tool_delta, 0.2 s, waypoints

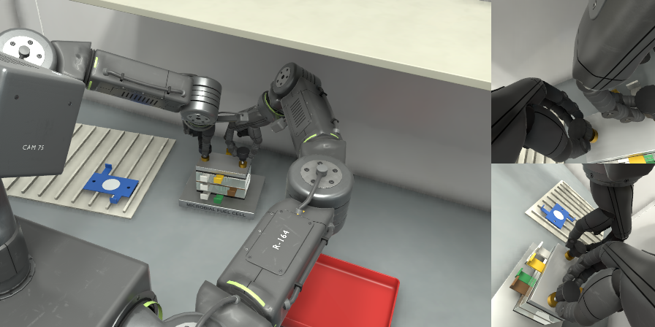R 20 644 854, 0 100 -1, -94 0 35, 21, tips 12 21 104, 20 55 105, 5 56 106, -9 36 47, -18 35 43. L -61 647 873, -1 100 1, 13 1 -99, 21, tips 11 -21 105, 20 -55 106, 5 -55 105, -8 -36 47, -18 -35 43. Base. Camera 1575, 2 62 78, 100 -4 0

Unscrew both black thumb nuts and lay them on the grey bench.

R500499494500499520485t500509498i499496499m500496499r500500500l500500500 L502501502499500520498t500501500i500499500m500499500r500501501l500500500 B500500500
